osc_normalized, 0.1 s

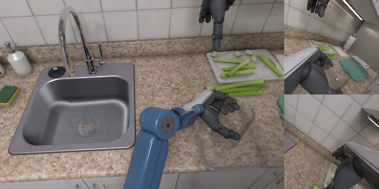R 768 34 297, 0 0 -100, 100 0 0, 136, tips 21 -15 175, 30 148 177, 6 149 178, -18 150 173, -40 147 146. L 524 -16 116, -24 -84 -48, -96 28 -1, 90, tips 22 -10 177, 30 -120 178, 6 -123 178, -18 -121 173, -39 -119 155. Camera 161 273 674, 66 0 -75, -4 -100 -4

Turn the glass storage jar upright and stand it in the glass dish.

[0.002, -0.001, -0.001, 0.000, 0.000, 0.000, -1.00, 0.000, 0.000, 0.000, 0.000, 0.000, 0.000, 0.000, 0.000, 0.000, 0.000, 0.000, 0.000, 0.000, 0.000, 0.000, 0.002, -0.001, -0.001, 0.000, 0.000, 0.000, -0.11, 0.000, 0.000, 0.000, 0.000, 0.000, 0.000, 0.000, 0.000, 0.000, 0.000, 0.000, 0.000, 0.000, 0.000, 0.000]
